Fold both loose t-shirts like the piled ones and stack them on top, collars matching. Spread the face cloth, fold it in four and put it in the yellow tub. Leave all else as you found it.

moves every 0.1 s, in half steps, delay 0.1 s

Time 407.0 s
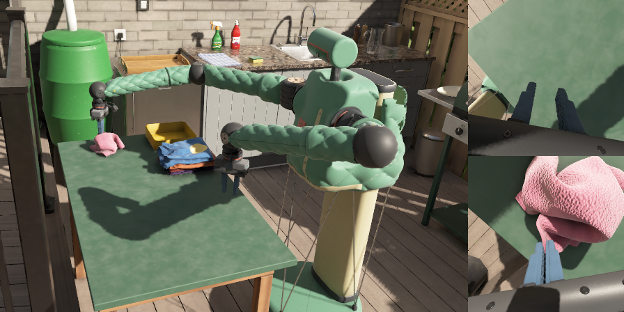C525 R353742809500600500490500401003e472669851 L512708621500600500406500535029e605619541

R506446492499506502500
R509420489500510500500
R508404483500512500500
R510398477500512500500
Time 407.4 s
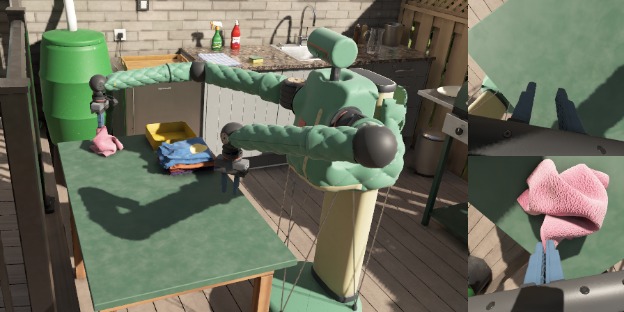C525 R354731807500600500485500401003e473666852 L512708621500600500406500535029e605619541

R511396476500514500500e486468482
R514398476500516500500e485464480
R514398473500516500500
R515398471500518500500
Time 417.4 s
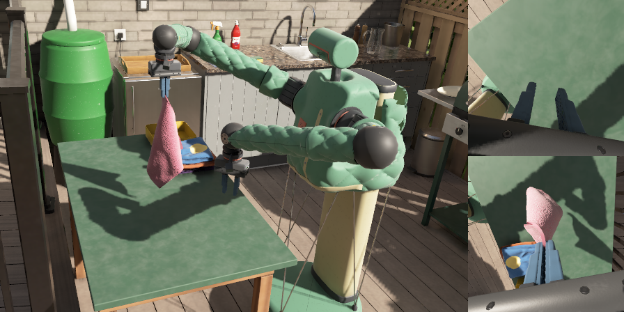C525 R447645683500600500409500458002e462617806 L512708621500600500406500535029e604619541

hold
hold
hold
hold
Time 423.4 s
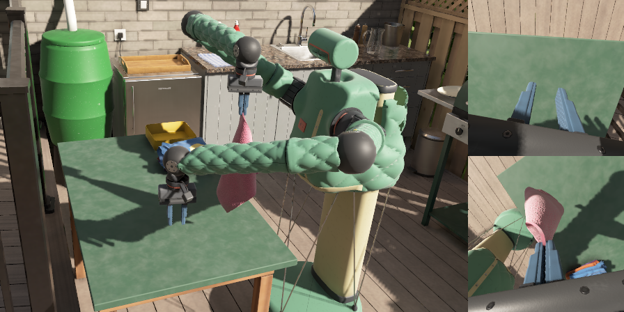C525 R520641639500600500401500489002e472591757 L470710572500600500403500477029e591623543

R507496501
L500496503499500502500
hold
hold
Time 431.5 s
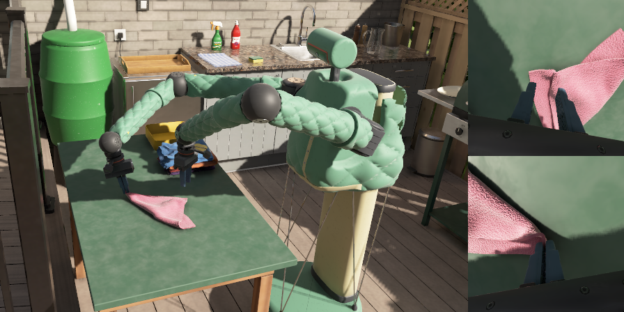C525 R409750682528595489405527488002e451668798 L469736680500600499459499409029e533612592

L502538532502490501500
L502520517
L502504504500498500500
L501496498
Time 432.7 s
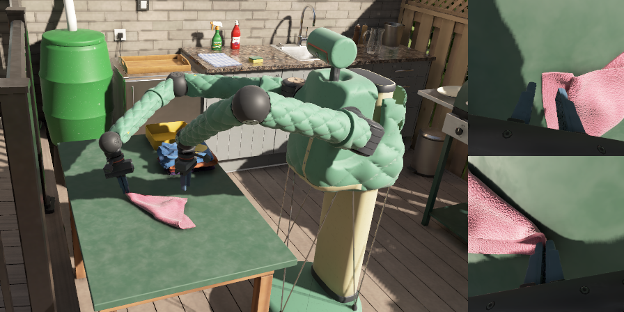C525 R409750682528595489405527488002e451667798 L469743686500600500465500406029e527616599

L501540498502492501500
L501540498500492500500
L504540498500492500500
L503534500500492500500e483532509
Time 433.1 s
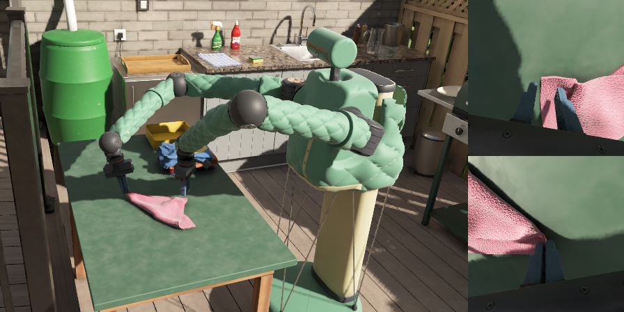C525 R409750682528595489405527488002e451667798 L468750686500600500469500405026e524620599

L503520500e486522512
L503506500e491518505
hold
hold
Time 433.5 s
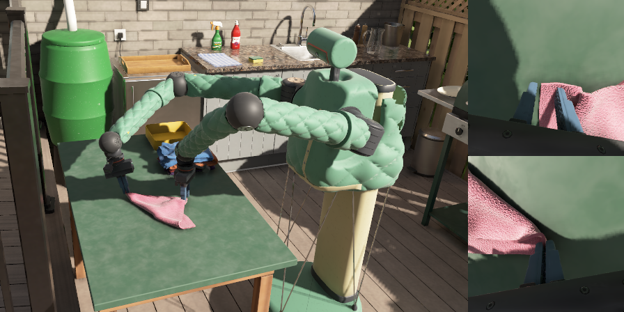C525 R410750682528595489405527488002e451667798 L469755686500600500473500404026e523622601

hold
L501500498
L501502498
L503504500
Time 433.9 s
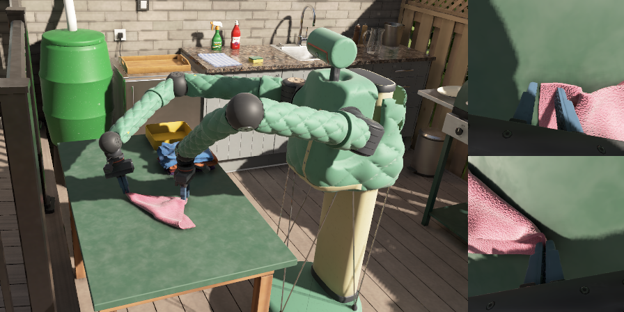C525 R410750682528595489405527488002e451667798 L468756686500600500473500404026e523623601

L503502500
L503502500
L503502500502500501495
L501504498
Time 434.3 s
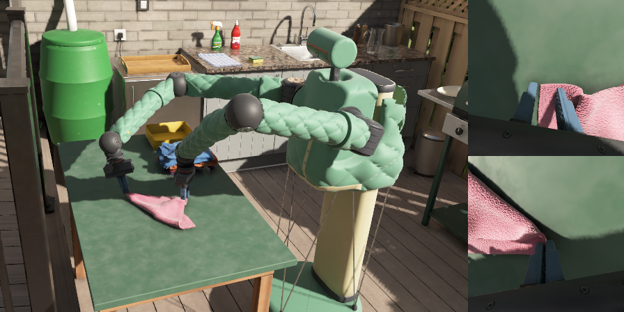C525 R410750682528595489405527488002e451667798 L468757686500600500473500404026e522623601

L501504496500500500489
L501502493
L501502493500500500494
L501502493
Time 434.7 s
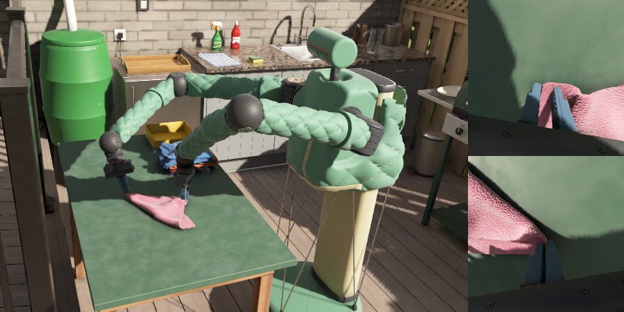C525 R410750682528595489405527488002e451667798 L468757685500600500473500404010e522624601

L502502494500500500497
L501502493
L501502493
L501502493
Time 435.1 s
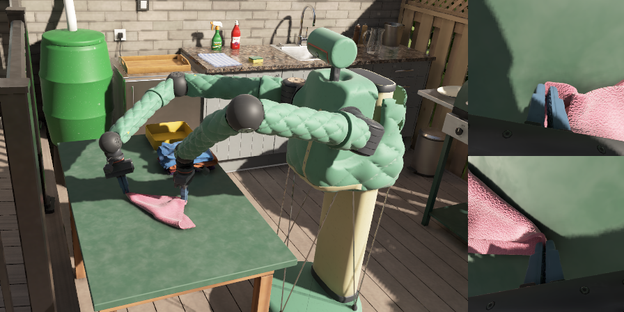C525 R410750682528595489405527488002e451667798 L468757684500600500473500404005e523624600

L502502494
L502502494
hold
hold
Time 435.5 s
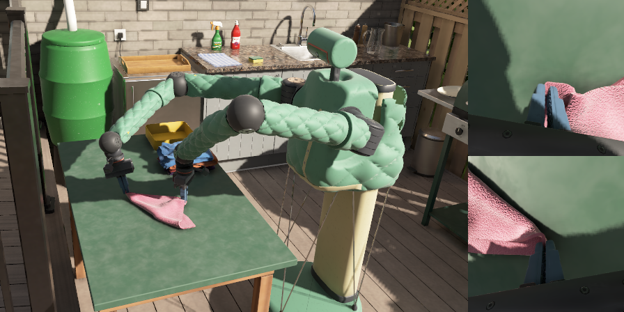C525 R410750682528595489405527488002e451667798 L468757683500600500473500404005e523624599

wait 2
R503486500502502501500 L506484499
R504474498503506502500 L507466498500502500500
R504466498505506504500 L507454498502504501495
R506468499505506504500 L508450499
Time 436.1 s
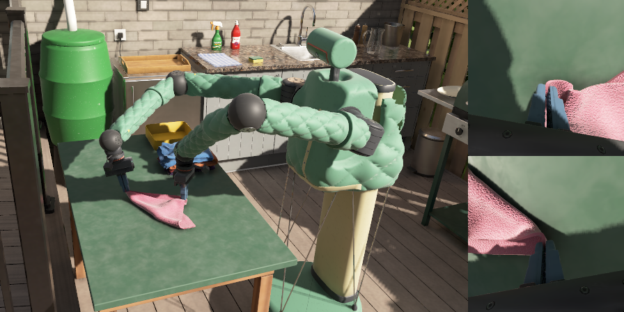C525 R410747681527596489404526490002e451666798 L468753683500600500472500404004e524622599

R504468501503506505500 L508448499499504502500
R503470500503506505500 L507454501
R503480500 L504470501500502500500
R503492500
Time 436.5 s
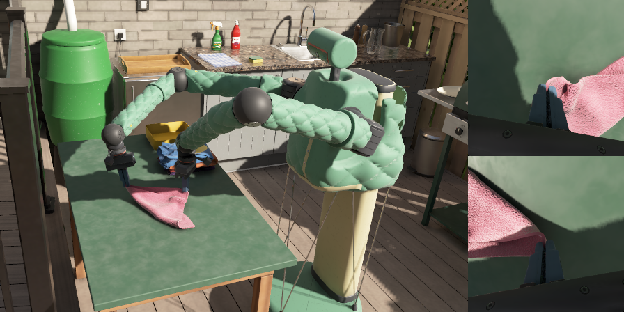C525 R410741682523597491403523495002e451662799 L469744683499600500470500405002e528617597

hold
hold
L503496500
hold
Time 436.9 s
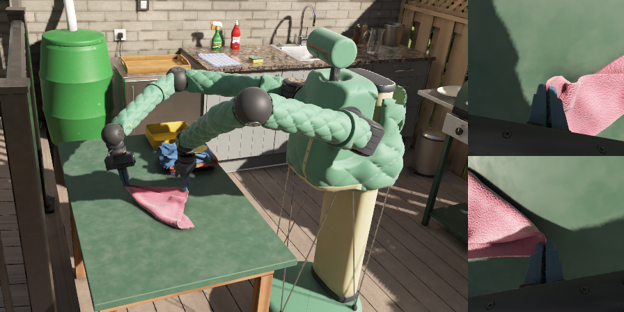C525 R410742682523597491403523495002e451662799 L469744683500600500470500405002e528616596

L503496500500502500500
hold
hold
hold
hold
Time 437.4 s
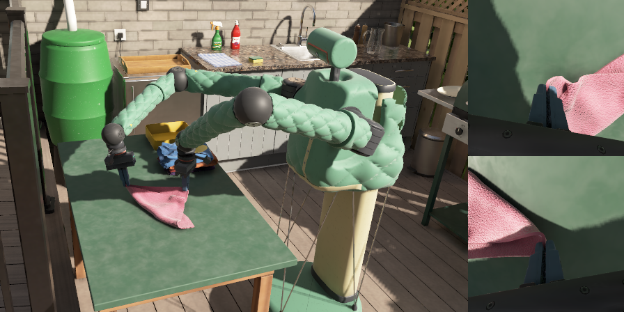C525 R410741682523597491403523495002e451662799 L469743683500600500469500405002e528616596

R502496497502502501500
hold
R504496495
R504496498
hold
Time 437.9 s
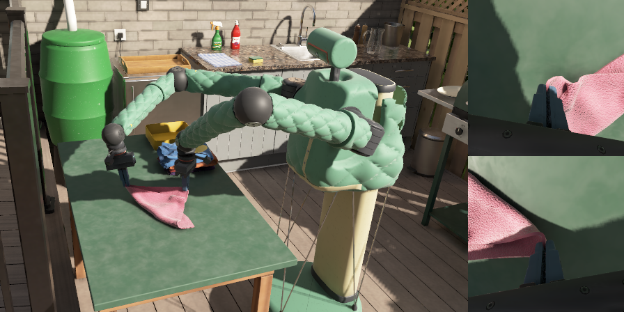C525 R410741681523597491403522496002e451661798 L469743683500600500469500405002e528616596

hold
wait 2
R502480497502504504500e498492483 L503480492500502500500e494516501
R502462497504508508500e497478485 L504460485500506500500e511492489
R504442495507512511500 L505440478502510501500
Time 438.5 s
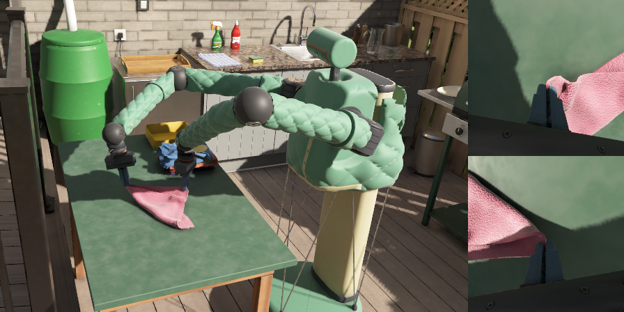C525 R410740681521597492402521497002e451660799 L469741682500600500468500405002e529616596

R505436494507516513500 L505430471500512500500
R503432492509516515500 L503428467500512500500
R503434492509516515500 L500430464500512500500
R503436492509518515500 L499432463500512500500
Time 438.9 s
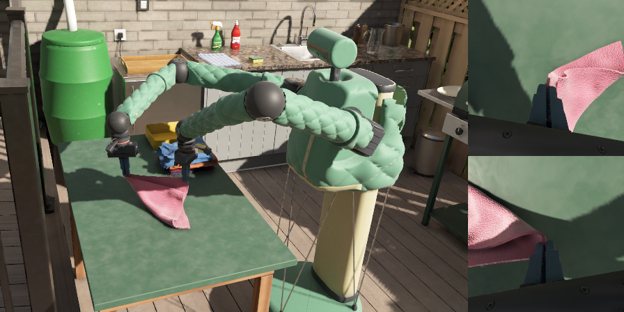C525 R410727680511599495401511508002e452651799 L469728676500600500461500408002e536609590

R502434494508518516500 L498432460500512500500e530488472
R505436494507518513500 L499434459500514500500
R505438494505520509500e502466478 L498436458500516500500
R508440493502524504500 L498440455500516500500
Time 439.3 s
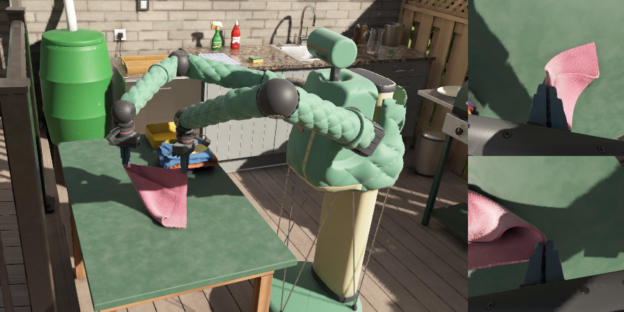C525 R411715679501600499402501521002e453643798 L469715668500600500452500412002e544604584

R508440493502526501500 L496440451498518499500
R509440495500526500500 L494442447500520500500
R509442495500524500500 L492444445500520500500
R512442494500526500500 L492444443500520500500
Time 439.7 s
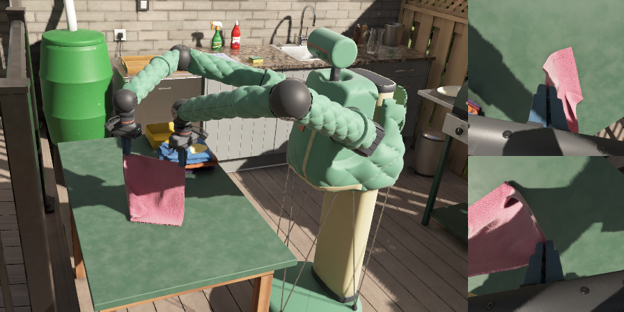C525 R412703678500600500408500538002e454636797 L467703658500600500441500419002e552603577

R513446493501526498500 L492446443500518500500e523504477
R513446493500526500500 L489448443500520500500
R513450493500526500500e502480481 L485452442500520500500
R515454494500530500500e502478478 L481454444499522502500
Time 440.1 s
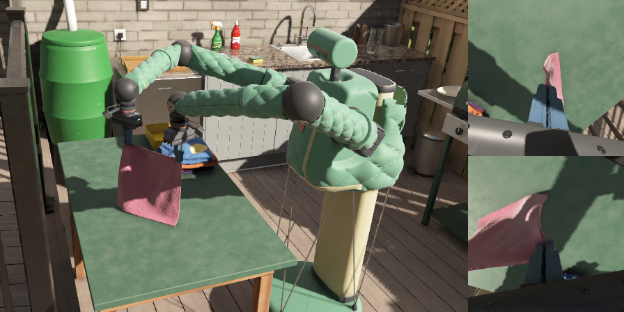C525 R414692676500600500416500554002e455631797 L465693646500600501431501428002e560602571

R516456492500534500500 L478456444499522502500
R519456492500534500500 L475458445500524500500
R522458492500534500500 L471460444500524500500
R523460493500536500500 L466462443500524500500
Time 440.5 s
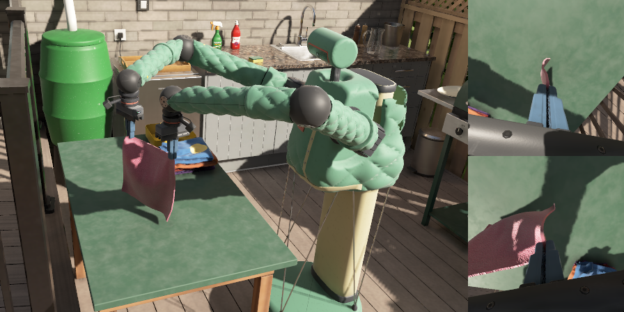C525 R417684675500600500431500572002e457625796 L460684635500600501420501440002e564603567

R525464491500536500500 L464464446499522502500
R523468493500532500500 L463468450499520502500e481516505
R523470493500528500500 L465472454500520500500e478514508
R519476495500524500500 L473478463500516500500
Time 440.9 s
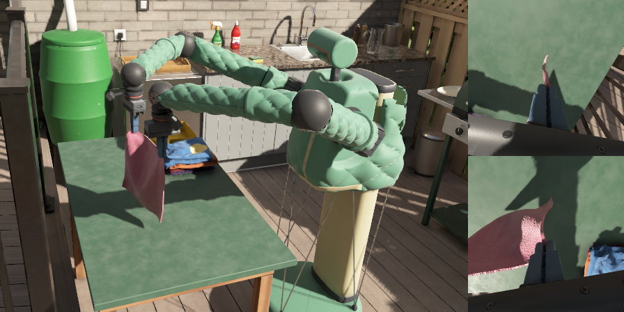C525 R421677673500600500450500586002e458620795 L452678623500600500412500452002e564605565

R515484497500518500500 L480484474499512502500
L490490487
R506494499
hold
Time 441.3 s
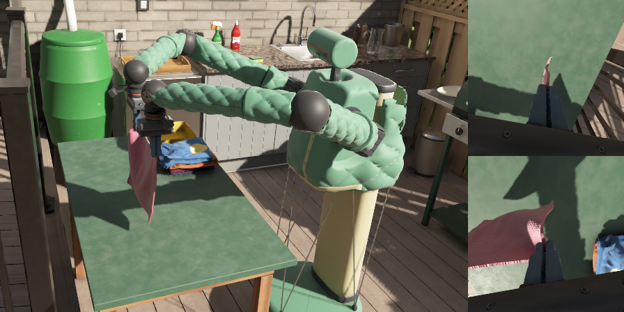C525 R423675673500600500459500591002e459618795 L448675619500600500409500459002e563606565

hold
hold
hold
hold
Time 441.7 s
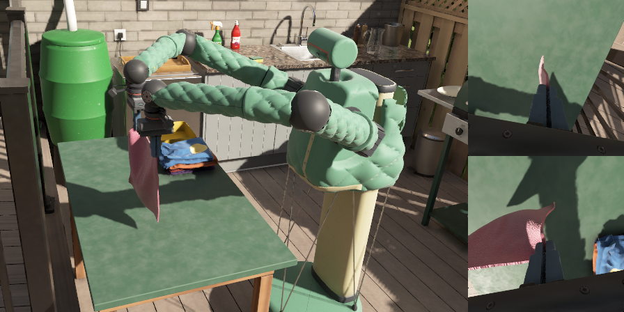C525 R423675673500600500459500591002e459618795 L448675619499600500409500458002e564606565

hold
hold
hold
hold
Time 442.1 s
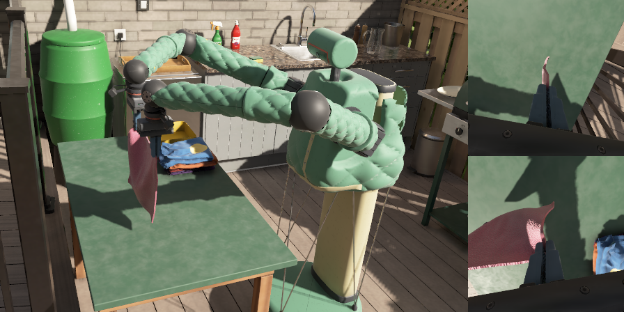C525 R423675673500600500458500591002e459618795 L448675619500600500409500458002e564606565

R503514502 L504514501
R505534504500502503500 L506534502499502502500
R509554505e491524493 L509552505
R513560506499502504500 L513558506498502503500
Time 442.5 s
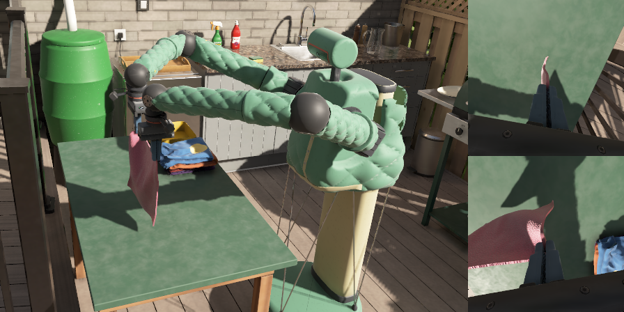C525 R424680673499600500459500591002e459619796 L448680619499600500409499459002e563607565

R518562509499500504500 L518562506
R521558512499500504500 L521558509499500504500e487528494
R527554511499500504500 L525554510499500504500e492522494
R532552515498500506500 L531550512498500506500
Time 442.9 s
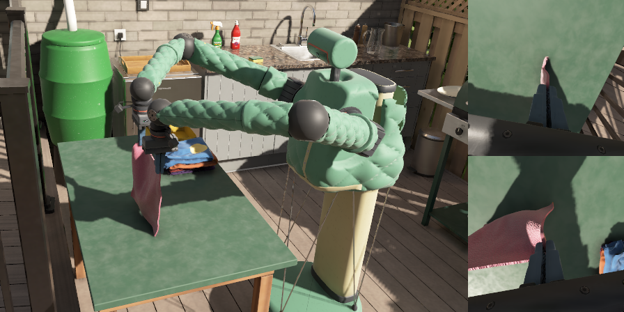C525 R427693675496600499459499591002e458623798 L451693621497600499409497459002e563611563

R539550518496502505500 L540548517498500506500
R545546520496502505500 L546546519498500506500
R552546521498500506500 L552546521498502506500
R552542521e498516512 L552544521496502505500
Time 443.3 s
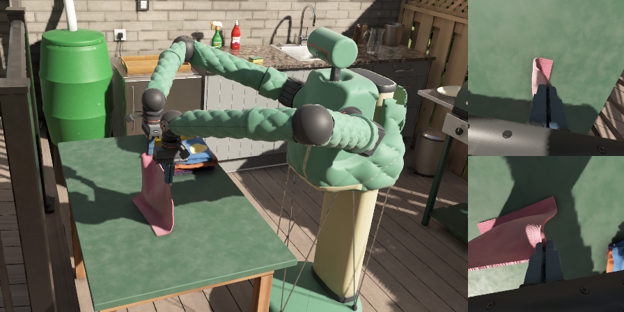C525 R435704679493600497459500591002e458627803 L460704624493600497409492459002e566614560

R554542522499500504500 L554544522496500505500
R553542524498500506500 L554544522499500504500e499514494
R551544523498500506500 L552544521498500506500
R549544521498500506500 L549542521498500506500
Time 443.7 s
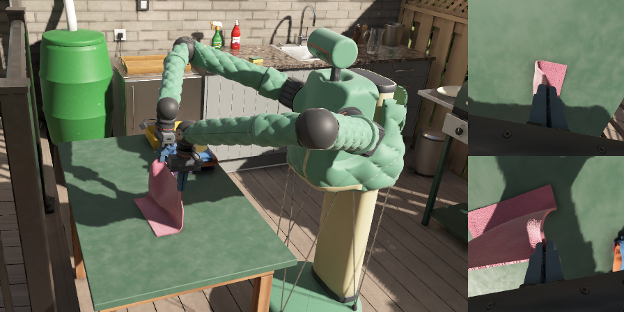C525 R445713683489599496459499591002e458629808 L470713629489599495409488460002e569615557

R548544520498500506500 L548544520498500506500
R549544521496500505500 L548544520498500506500
R551544520498500503500e496522505 L551544520498500506500e494516498
R552544521499502504500e496518499 L552542521498500506500
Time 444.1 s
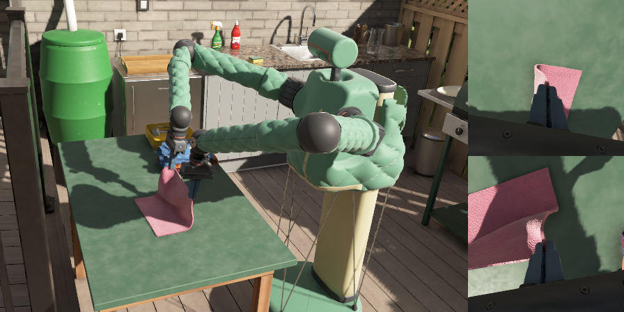C525 R455723688485599493459500591002e458633812 L480723633485599493410484460002e570617555

R549540521498502506500e496518502 L549540521498500506500
R551540523498500506500 L551542520498500506500
R551542523498500506500 L549542521498500506500
R549542521498500506500 L549540521495500506500
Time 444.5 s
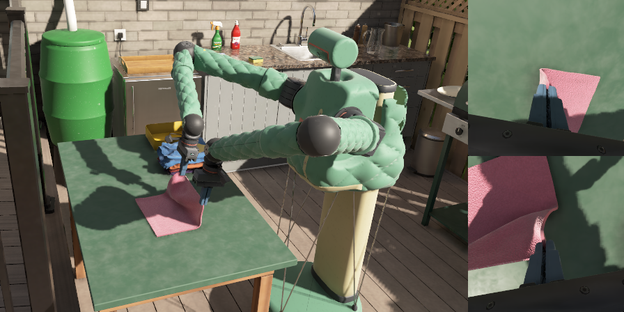C525 R465732692481598492459499591002e458636814 L490732638481598492411480460002e570619554

R549542521498500506500 L552542521495500506500
R551540523498500506500e492526497 L552540521497500508500e490550490
R554540522497500508500e494526495 L552540521498500506500e496570479
R554540519497500508500e492530497 L552542521498500506500
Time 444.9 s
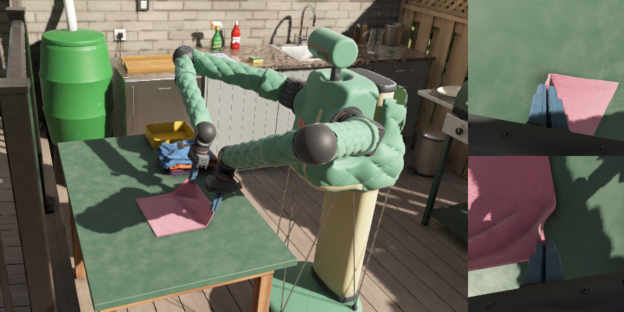C525 R475741697477597490459500591002e457641815 L500741642477597489412475460002e569625553

R552540521498500506500e492534494 L552540521497500508500
R551538523498500506500e492534494 L551538523497500508500
R549536521498500506500e492534491 L549536521497500508500
R546532519498500506500e493536489 L545532518498500506500
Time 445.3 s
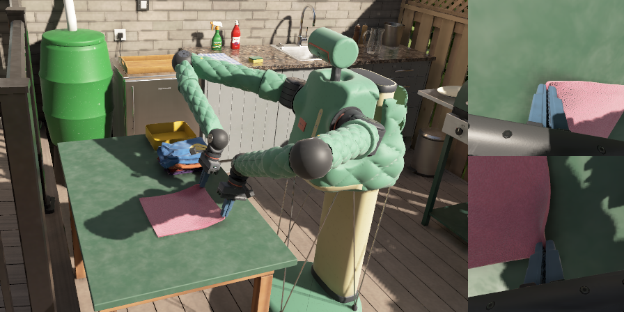C525 R485750701472595488459500591002e456647815 L510750647473595487413470461002e566635552

R534522514498502506500e495528491 L534522514498500506500
R525516510 L527516511
R513506506499500502500 L515506507
R508502503 L507502501499500502500
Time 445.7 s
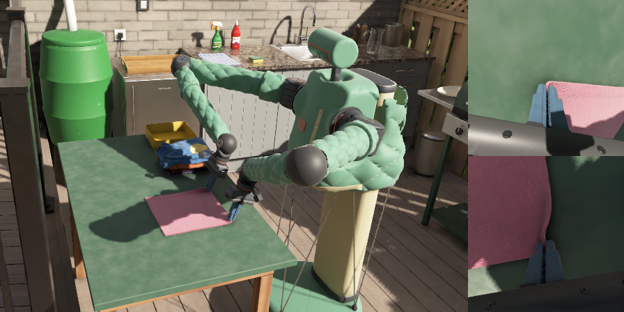C525 R492754704469594487459500591002e455653814 L516754650469594486414467461002e564641552

hold
hold
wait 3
R500500500 L500498500
hold
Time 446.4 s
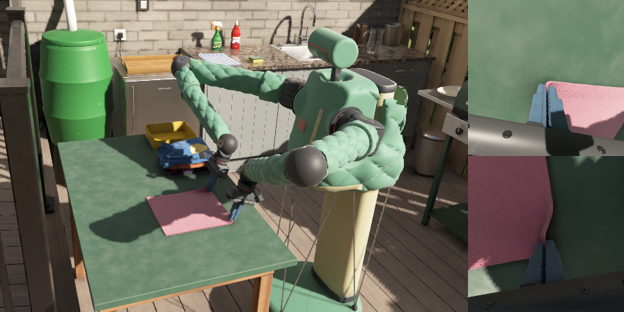C525 R492755704469594486459500591002e455653814 L517754649469594486414466461002e564642552

R502498501
L503498500
hold
R500496503500500500517 L506496499500500500517
R500494510501500498500 L512492502501500498500
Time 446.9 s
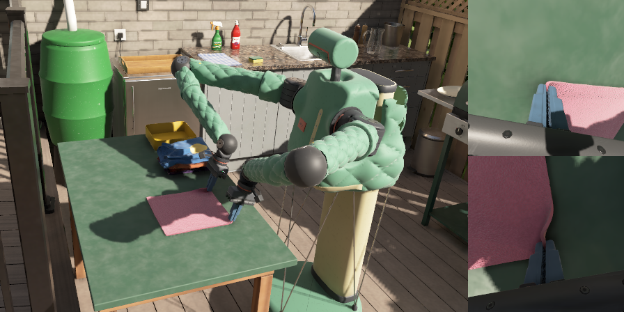C525 R492755704469594486459500591002e455653814 L516755649469594486414466461002e564642552

R499492517502500497534 L519488505502500494534
R497488526504500495500 L527484508502500494500
R496488528502500494514e514488534 L528482510502500494508
R495486526503500492500e514486534 L527482508502500494500
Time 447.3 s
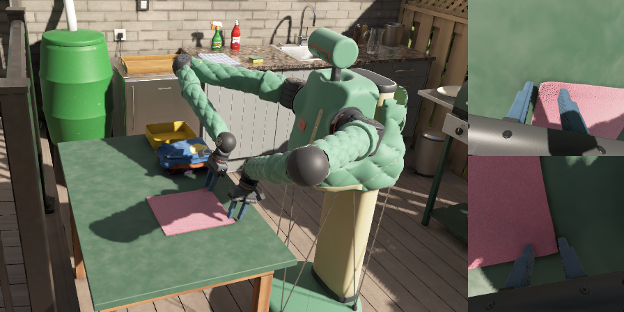C525 R491754707471595487459499591036e457652819 L520753650472595487413469461036e565640551

R497484520503498492500e513484523 L518482504503500492500
R498480512505496494500 L509480502503500492500
R501474506505494494500 L503476500503500492500
R500470503506494492500 L503474500505500491500
